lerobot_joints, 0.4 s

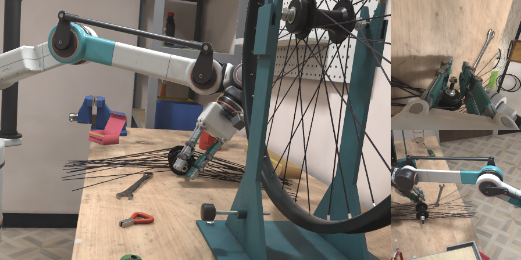R joints -16 68 97 -25 113 -122, 798 121 42, -28 -48 -83, -65 -54 53, 24. Torso joints 18. Camera 1303 -673 275, -52 84 -15, 84 54 10
{"j1.pos": -16.1, "j2.pos": 67.7, "j3.pos": 97.0, "j4.pos": -24.6, "j5.pos": 113.3, "j6.pos": -122.0, "grip.pos": 20, "t1.pos": 18.2}

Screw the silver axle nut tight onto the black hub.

{"j1.pos": -15.4, "j2.pos": 62.9, "j3.pos": 100.2, "j4.pos": -21.8, "j5.pos": 108.8, "j6.pos": -120.7, "grip.pos": 19, "t1.pos": 18.3}
